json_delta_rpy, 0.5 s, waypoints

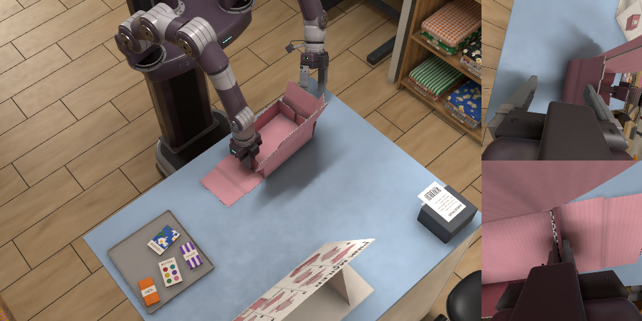R 487 -128 16, 6 0 -100, 8 -100 0, 6. L 457 181 102, 47 -45 -76, 7 -84 54, 93. Base. Camera 1338 -719 1584, -46 31 -83, 63 77 -7

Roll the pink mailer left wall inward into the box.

{"right": {"position": {"x": -0.5, "y": 0.3, "z": -4.7}, "rotation": {"roll": -0.1, "pitch": -0.1, "yaw": 0.0}, "grip": 0.00}, "left": {"position": {"x": 7.0, "y": -67.3, "z": -10.0}, "rotation": {"roll": 1.1, "pitch": 5.1, "yaw": -3.6}, "grip": 1.00}}
